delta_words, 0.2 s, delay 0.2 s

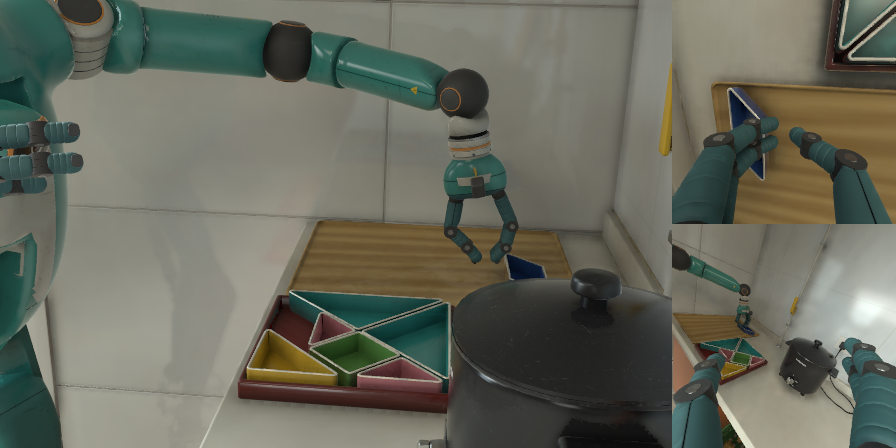R -235 183 672, 87 7 48, 46 -42 -78, 126, tips 0 -75 146, 12 74 147, -12 74 147. L 226 442 1182, 19 98 -6, -97 20 13, 11, tips 0 15 145, 12 -14 146, -12 -14 147. Base. Camera 521, 0 32 95, 100 -1 0

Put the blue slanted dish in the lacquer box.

R right 0 L right 40 down 14 away 29 tipaway 2 tipright 1 open 1t500499500i500501500m500500500 B500500500
